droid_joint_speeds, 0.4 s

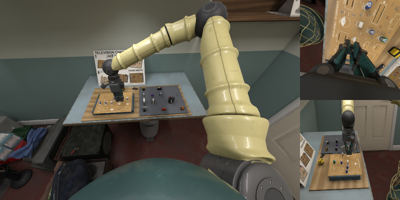R joints 120 29 53 109 -70 -63 -3, 689 -67 103, 0 0 -100, 94 -35 0, 11. Torso joints 578. Camera 123 -34 628, 63 -29 -72, -42 -91 0

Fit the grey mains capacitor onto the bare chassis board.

[-0.11, -0.41, 0.14, -0.27, 0.11, -0.02, 0.15, 1.00, 0.001]
